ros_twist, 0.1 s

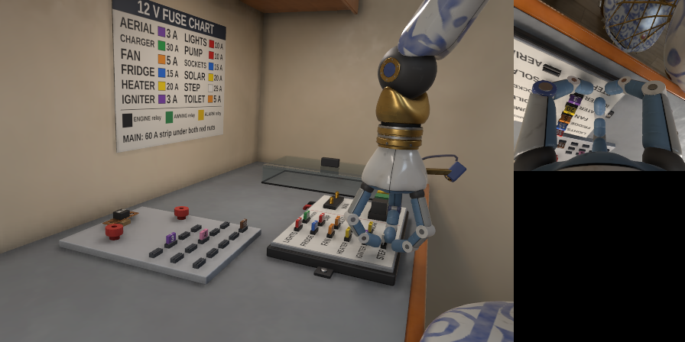R 322 -101 36, -1 0 -100, -22 97 1, 20, tips 0 -18 133, 15 9 133, -15 9 133. Base. Camera 145 435 254, 61 -76 -21, -77 -63 5

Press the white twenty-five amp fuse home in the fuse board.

twist: {linear: {x: 0.000, y: 0.000, z: 0.000}, angular: {x: 0.00, y: 0.00, z: 0.00}}
gripper: {position: 0.017}
thumb: {thumb_x: 0.000, thumb_y: 0.000, thumb_z: 0.000}
index: {index_x: 0.000, index_y: 0.000, index_z: 0.000}
middle: {middle_x: 0.000, middle_y: 0.000, middle_z: 0.000}
cmd_vel: {linear: {x: 0.000, y: 0.000}, angular: {z: 0.00}}
